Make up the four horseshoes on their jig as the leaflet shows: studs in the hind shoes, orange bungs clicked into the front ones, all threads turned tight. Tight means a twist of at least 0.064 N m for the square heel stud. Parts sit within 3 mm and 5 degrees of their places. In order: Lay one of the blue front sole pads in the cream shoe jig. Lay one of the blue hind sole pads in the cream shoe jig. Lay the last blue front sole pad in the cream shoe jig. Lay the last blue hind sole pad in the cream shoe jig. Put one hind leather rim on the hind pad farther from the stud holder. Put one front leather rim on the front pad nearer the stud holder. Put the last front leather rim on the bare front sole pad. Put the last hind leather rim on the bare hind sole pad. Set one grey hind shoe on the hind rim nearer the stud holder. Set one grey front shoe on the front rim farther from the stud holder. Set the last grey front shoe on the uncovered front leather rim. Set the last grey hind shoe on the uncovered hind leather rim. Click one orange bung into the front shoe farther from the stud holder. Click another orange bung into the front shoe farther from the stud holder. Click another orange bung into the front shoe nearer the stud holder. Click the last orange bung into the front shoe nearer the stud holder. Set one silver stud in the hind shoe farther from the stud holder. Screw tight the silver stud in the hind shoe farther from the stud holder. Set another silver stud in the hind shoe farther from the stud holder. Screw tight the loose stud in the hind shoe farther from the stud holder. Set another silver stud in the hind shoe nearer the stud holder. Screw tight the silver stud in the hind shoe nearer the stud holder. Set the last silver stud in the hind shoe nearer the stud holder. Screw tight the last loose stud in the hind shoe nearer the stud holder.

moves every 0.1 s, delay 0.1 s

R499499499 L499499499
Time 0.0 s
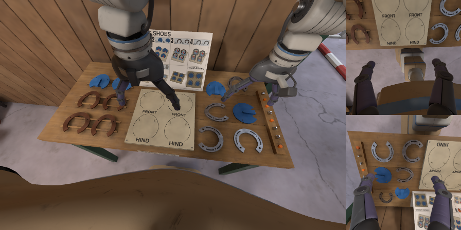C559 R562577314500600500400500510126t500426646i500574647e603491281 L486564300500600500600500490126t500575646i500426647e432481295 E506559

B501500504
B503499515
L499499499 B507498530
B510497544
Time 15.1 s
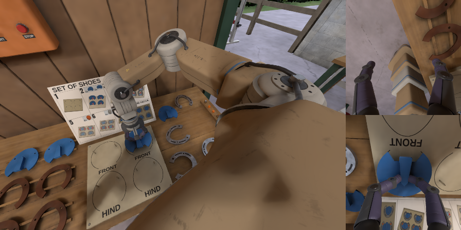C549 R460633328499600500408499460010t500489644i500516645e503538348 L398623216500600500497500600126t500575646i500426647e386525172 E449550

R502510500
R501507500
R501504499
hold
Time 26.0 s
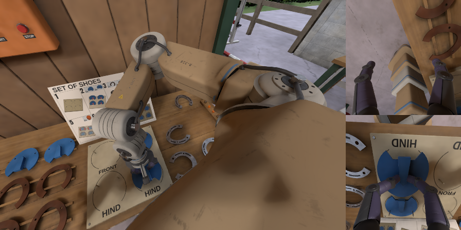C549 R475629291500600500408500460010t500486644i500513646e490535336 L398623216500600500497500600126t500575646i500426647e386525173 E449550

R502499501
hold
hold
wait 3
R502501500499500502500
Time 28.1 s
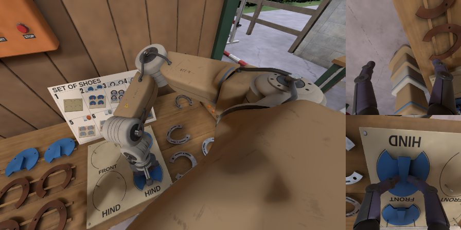C549 R475638291497600499408497460011t500486644i500513646e491543337 L398623216500600500497500600126t500575646i500426647e386525172 E449550

Rt500497500i500503500
Rt500496500i500504500
hold
hold
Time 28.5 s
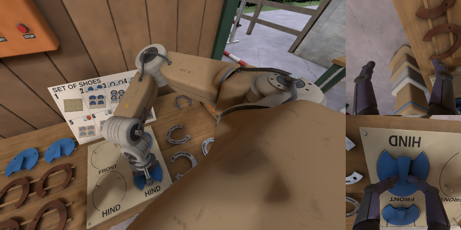C549 R475638292497600499408497460017t500482645i500516646e491543337 L398623216500600500497500600126t500575646i500426647e386525172 E449550

Ri500503500
Rt500498501i500503500
Ri500503500
Rt500498501
Rt500498501
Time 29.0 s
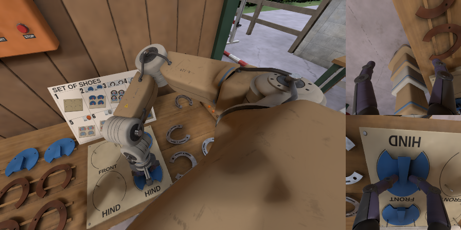C549 R475637291497600499408497460025t500480646i500521646e491543337 L398623216500600500497500600126t500575646i500426647e386525173 E449550

Rt500498501
R502498500t500498501
R502491500
R502481501
R504471507500501500500
R507467515500503500500e513471515
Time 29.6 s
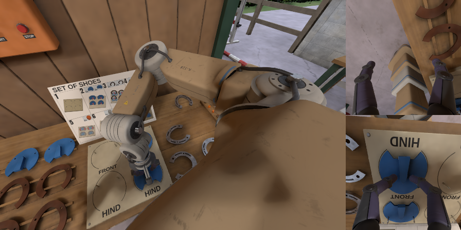C549 R475632292497600499408497460027t500478646i500521646e492537338 L398623216500600500497500600126t500575646i500426647e386525173 E449550

R513477530500506500500e526476524
R519489543500509499500e539487532
R521496548500510499500
R522497550500510499500
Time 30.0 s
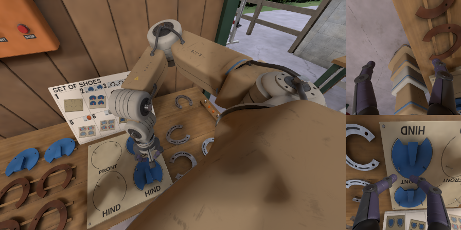C549 R481624307497600499405497470027t500478646i500521646e507530351 L398623217500600500497500600126t500575646i500426647e386525173 E449550

R521497549501510498500
R521498548501510498500
R519498544501509499500
R517497539500508499500
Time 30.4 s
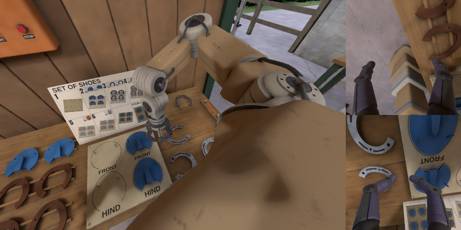C549 R490623328499600500401499485027t500478646i500521646e529530359 L398623216500600500497500600126t500575646i500426647e386525172 E449550

R512498527500506500500
R507499515501503500500
R503499507
hold
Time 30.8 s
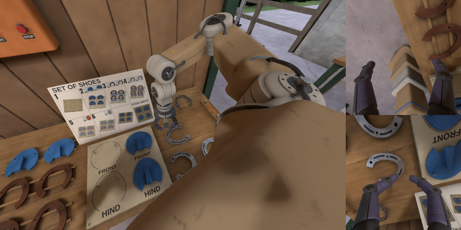C549 R494623339499600500400499492027t500478646i500521646e536530361 L398623216500600500497500600126t500575646i500426647e386525172 E449550

hold
R501498499
hold
B500502495
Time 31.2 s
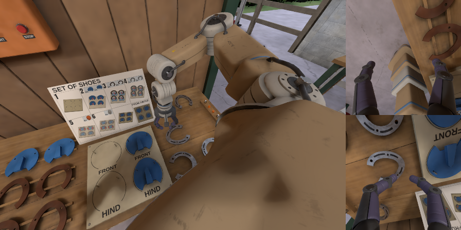C549 R494623339500600500400500492027t500478646i500521646e536530361 L398623216500600500497500600126t500575646i500426647e386525172 E449550

B501505486
B501509476
B501513466
B502516457
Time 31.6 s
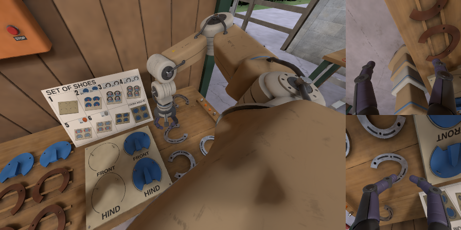C549 R494623339500600500400500492027t500478646i500521646e536530360 L398623216500600500497500600126t500575646i500426647e386525172 E449550

B503519449
B503522442
B503524435
B503526429
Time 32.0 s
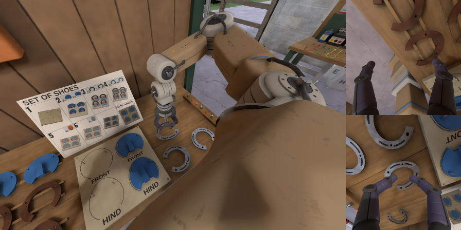C549 R494623339500600500400500492027t500478646i500521646e534530362 L398623216500600500497500600126t500575646i500426647e388525170 E449550

B504527426
B504528423
B504529423
B505529421
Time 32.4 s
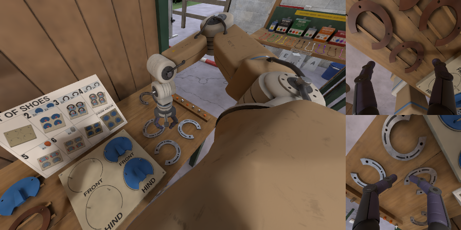C549 R494623339500600500400500492027t500478646i500521646e536530361 L398623216500600500497500600126t500575646i500426647e386525172 E449550

B505528422
B504528424
B503527428
B503525433
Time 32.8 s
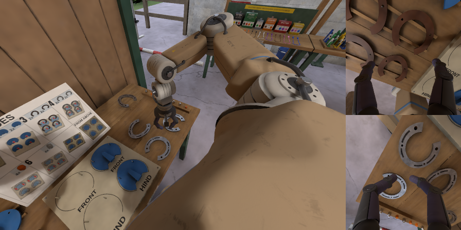C549 R494623339500600500400500492027t500478646i500521646e537530361 L398623216500600500497500600126t500575646i500426647e386525172 E449550

B503522440
B503520445
B502517455
B502514464
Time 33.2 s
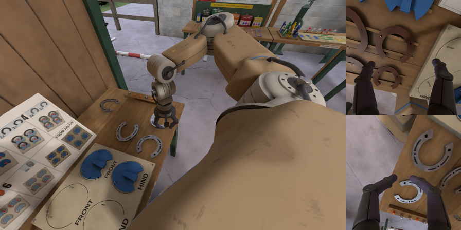C549 R494623339500600500400500492027t500478646i500521646e535530362 L398623216500600500497500600126t500575646i500426647e388525171 E449550

B501510472
B501506482
hold
hold
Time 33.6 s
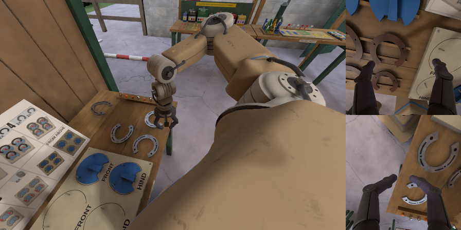C549 R494623339500600500400500492027t500478646i500521646e537530361 L398623216500600500497500600126t500575646i500426647e386525172 E449550

hold
hold
hold
E501500
E511500
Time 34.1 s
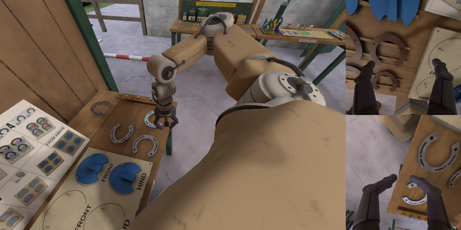C549 R494623339500600500400500492027t500478646i500521646e536530361 L398623216500600500497500600126t500575646i500426647e386525172 E449550

E532501
E560501
E589501
E615501
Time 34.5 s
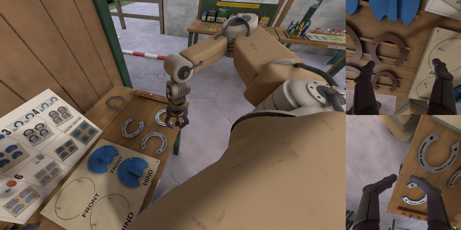C549 R517623338500600500401500513027t500478646i500521646e563530350 L397623239500600500519500598126t500575646i500426647e376525199 E461550

E637501
E654502
E662502
E663502
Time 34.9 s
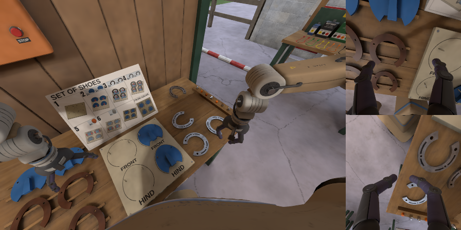C550 R577623309500600500428500570027t500478646i500521646e621530291 L422623301500600500573500568126t500575646i500426647e381525281 E498550

E658502
E645501
E625501
E600501
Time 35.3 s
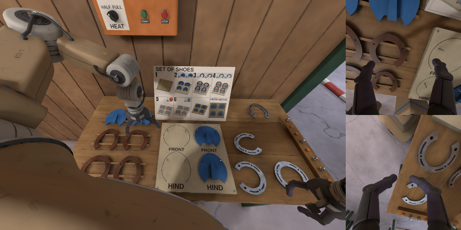C550 R608623248500600500486500599027t500478646i500521646e632529207 L480623336500600500600500509126t500575646i500426647e435525345 E535551

E572501
hold
hold
hold
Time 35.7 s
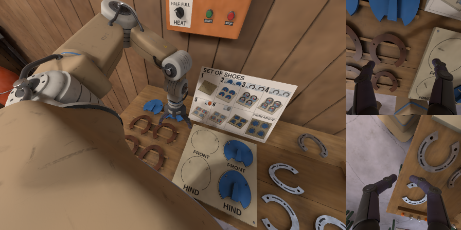C550 R609623223500600500509500600027t500478646i500521646e623529177 L505623339500600500599500485126t500575646i500426647e464525358 E549551

hold
hold
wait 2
L499500510500502500500t500493500i500507500
L498502523500503500500t500488500i500512500
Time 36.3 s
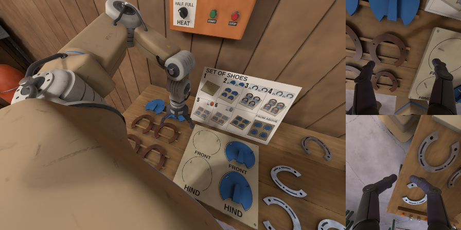C550 R609623221500600500511500599027t500478646i500521646e622529176 L506623341500600500599500483126t500573646i500428647e464525359 E549551

L498504538500505500500t500489500i500511500
L499505551500508500500t500491500i500511500
L500506556500509499500t500493500i500511500
L501506553501508499500t500495500i500511500e501510501
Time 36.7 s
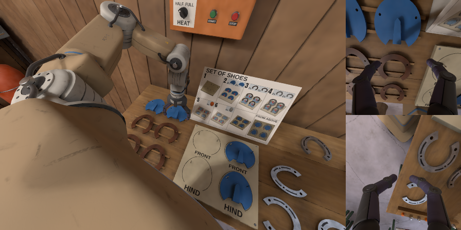C550 R609623221500600500511500599027t500478646i500521646e622529175 L506625361500600499596500473099t500559646i500443647e460527359 E549551

L501507544501506500500t500495500i500511500e508510501
L501508530501505500500t500494500i500511500
L501509519t500493500i500511500
L500510510t500492500i500511500
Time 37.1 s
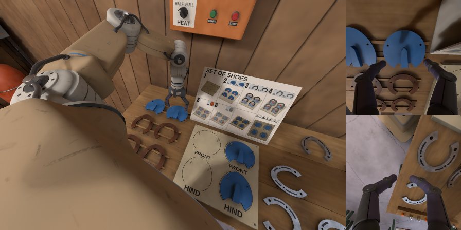C550 R609623221500600500511500599027t500478646i500521646e622529175 L507630376500600499594500466079t500552646i500456647e463531359 E549551

L500506503501501500500t500492500i500512500
Lt500492500i500512500
Lt500492500i500512500
Lt500492500i500511500
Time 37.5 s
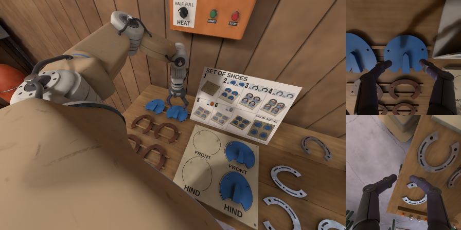C550 R609623221500600500511500599027t500478646i500521646e622529175 L507632377500600500594500465056t500542646i500469647e465532359 E549551

Lt500489500i500506500
Lt500488500i500504500
L500498499t500487500
L500498498t500490497i500516495
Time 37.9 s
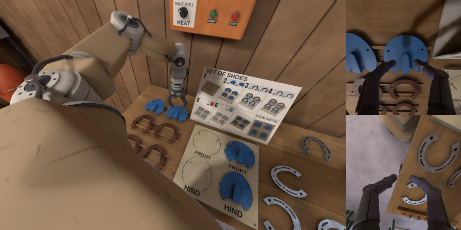C550 R609623221500600500511500599027t500478646i500521646e622529175 L507632377500600500594500465035t500528647i500476647e465532359 E549551

L500498498t500496500i500501500
Lt500499500
Li500493502
hold
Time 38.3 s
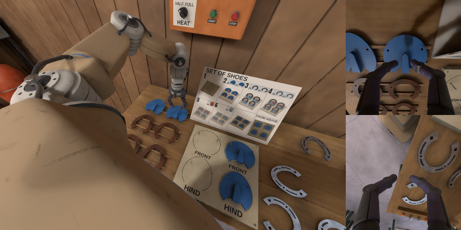C550 R609623221500600500511500599027t500478646i500521646e622529175 L507631377500600500594500465028t500524646i500479647e465532359 E549551

hold
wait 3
L501503496
L501508493500501499500
L501512493
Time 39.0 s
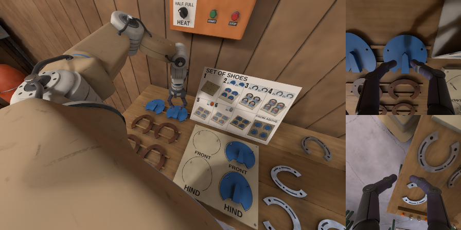C550 R609623221500600500511500599027t500478646i500521646e622529175 L508633376500600500594500465030t500524646i500477647e465533359 E549551

L500514496
L500513498
L499510499
hold
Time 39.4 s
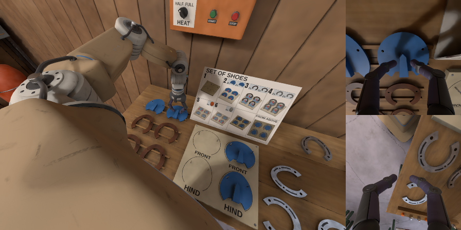C550 R609623221500600500511500599027t500478646i500521646e622529175 L508639374500600500593500464030t500524646i500477647e466537359 E549551

hold
hold
Lt500495500i500505500
hold
Lt500495500i500505500
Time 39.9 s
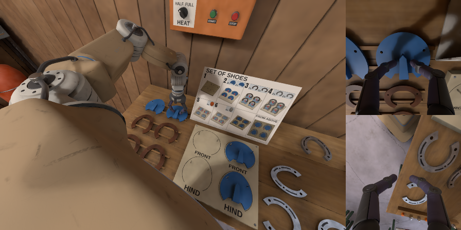C550 R609623221500600500511500599027t500478646i500521646e622529175 L508640375500600500593500464025t500521646i500479647e466537359 E549551

Lt500495500i500505500
Lt500495500i500505500
Lt500495500i500505500
Lt500499500i500502500
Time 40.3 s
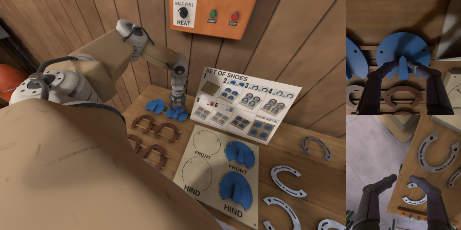C550 R609623221500600500511500599027t500478646i500521646e622529175 L508640375500600500593499464015t500516646i500484647e466537359 E549551

Lt500484493i500523489
L499500499t500470482i500542472
Lt500462472i500551456
Lt500463473i500550457
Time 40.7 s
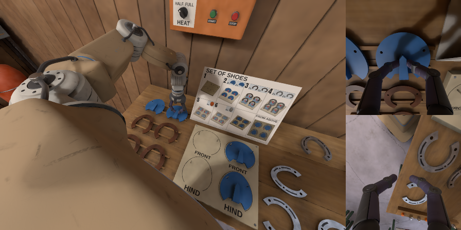C550 R609623221500600500511500599027t500478646i500521646e622529175 L508640375500600500593499464011t500513645i500486646e466537359 E549551

Lt500463474i500551457
Lt500464475
Li500551458
hold
L500497499
L500488499
L499478498
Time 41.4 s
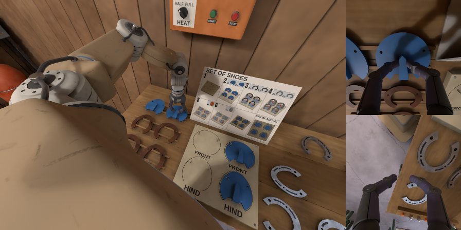C550 R609623221500600500511500599027t500478646i500521646e622529175 L508640375500600500593500464010t500513645i500486646e466537359 E549551

L499471491
L499470481
L501479465
L506492451500501501500
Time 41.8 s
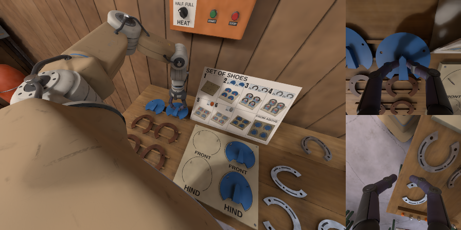C550 R609623221500600500511500599027t500478646i500521646e622529175 L508628369501600500593499464010t500513645i500486646e461530359 E549551

L519498450500502501500e526498497
L532499454
L539499458499501500500
L542498460
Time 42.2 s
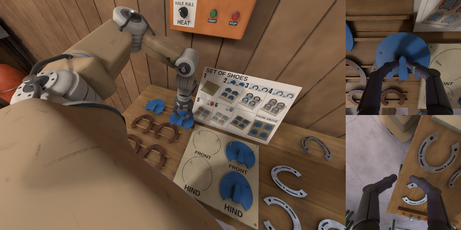C550 R609622221500600500511500599027t500478646i500521646e622529175 L518627348500600501593500462010t500513645i500486646e476530357 E549551

L542498462500501500500
L542499463500502500500
L536499468
L528500474500501499500
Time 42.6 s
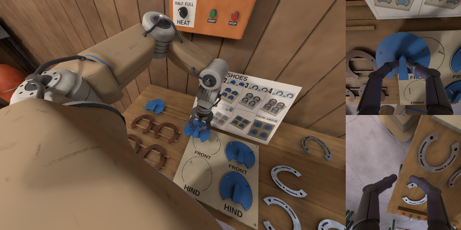C550 R608622221500600500511500599027t500478646i500521646e622529176 L537627332499600500592501461010t500513645i500486646e496531349 E549551

L519502482
L511504490
L504503496
hold
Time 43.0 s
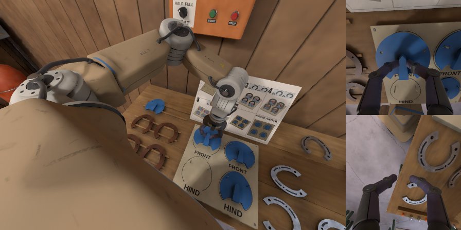C550 R608622221500600500511500599027t500478646i500521646e621529176 L545629326500600500592500460010t500513645i500486646e502533344 E549551

hold
hold
hold
hold
L497499501
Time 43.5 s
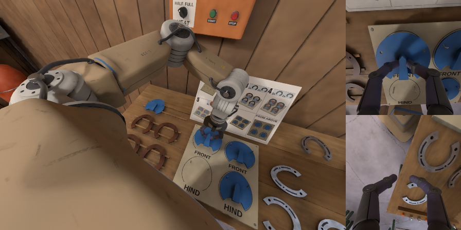C550 R608622221500600500511500599027t500478646i500521646e622529175 L545629326500600500592500460010t500513645i500486646e502533344 E549551

hold
hold
hold
L499498500
hold
hold
Li500551457
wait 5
L499501500499500501500
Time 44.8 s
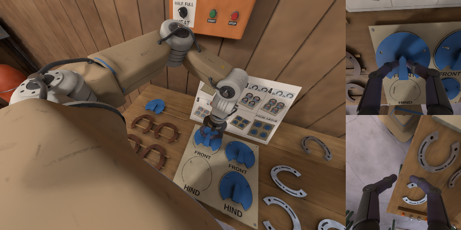C550 R608622221500600500511500599027t500478646i500521646e622529175 L545629326500600500592500460010t500513645i500486646e501533345 E549551

L500504500
L500506500
L499508500
L499510500
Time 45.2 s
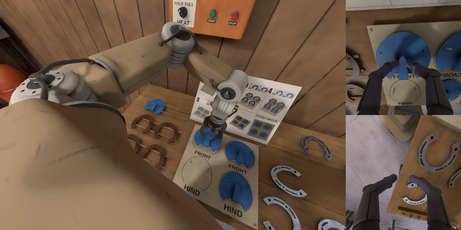C550 R608622221500600500511500599027t500478646i500521646e622529175 L545632326499600500592501460010t500513645i500486646e502535344 E549551

L499511500
L498509500
L498506500
L498503500
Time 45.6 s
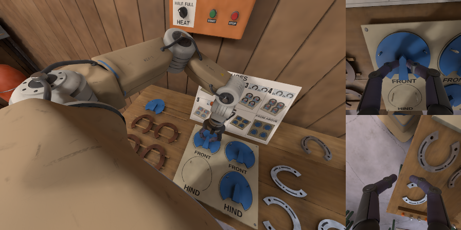C550 R608622221500600500511500599027t500478646i500521646e622529175 L545636326499600499592501460010t500513645i500486646e503538343 E549551

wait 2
L499499500t500472483i500543470
Lt500490496i500517493
Lt500501500i500499500
Lt500503500i500497500
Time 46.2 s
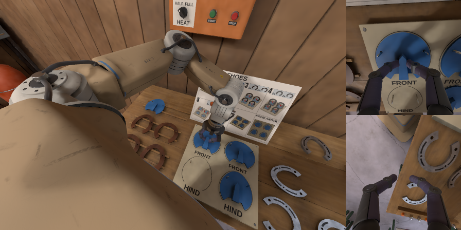C550 R608622221500600500511500599027t500478646i500521646e622529176 L545637326499600500592501460012t500514645i500485646e503539343 E549551

Lt500504500i500495500
Li500497500
Li500497500
Lt500502500
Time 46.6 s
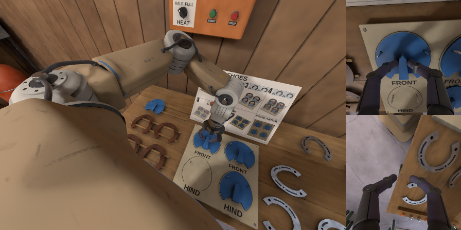C550 R608622221500600500511500599027t500478646i500521646e622529176 L545637326499600500592501460021t500518645i500481646e503539343 E549551

hold
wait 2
L499489500t500503500i500497501
L497479500t500505501i500495501e500485502
L491475504t500504501i500497501e492481506
